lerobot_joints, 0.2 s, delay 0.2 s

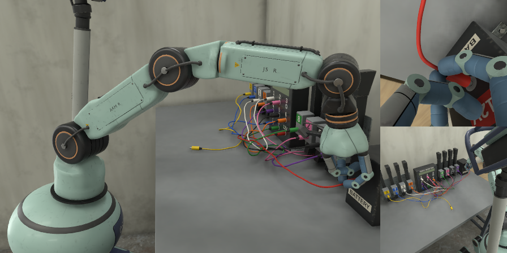R joints 30 41 47 12 73 -34, 595 -310 84, 19 1 -98, 98 4 19, 14, tips 0 28 102, 8 -2 135, -8 -3 135. Torso joints 140. Base. Camera 200 -850 447, 9 94 -33, 99 -12 -6
{"j1.pos": 30.3, "j2.pos": 40.9, "j3.pos": 46.9, "j4.pos": 11.9, "j5.pos": 73.1, "j6.pos": -34.2, "grip.pos": 10, "thumb_x.pos": 0.0, "thumb_y.pos": 28.5, "thumb_z.pos": 102.4, "index_x.pos": 8.1, "index_y.pos": -2.1, "index_z.pos": 134.5, "middle_x.pos": -7.8, "middle_y.pos": -2.5, "middle_z.pos": 134.5, "t1.pos": 139.7, "forward.pos": 0.0, "left.pos": 0.0, "turn_left.pos": 0.0}

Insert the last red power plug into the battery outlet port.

{"j1.pos": 32.3, "j2.pos": 33.0, "j3.pos": 64.0, "j4.pos": 22.4, "j5.pos": 54.7, "j6.pos": -43.1, "grip.pos": 10, "thumb_x.pos": 0.0, "thumb_y.pos": 28.8, "thumb_z.pos": 102.3, "index_x.pos": -7.4, "index_y.pos": -2.4, "index_z.pos": 125.2, "middle_x.pos": 8.1, "middle_y.pos": -2.8, "middle_z.pos": 124.5, "t1.pos": 139.7, "forward.pos": 0.0, "left.pos": 0.3, "turn_left.pos": 0.0}
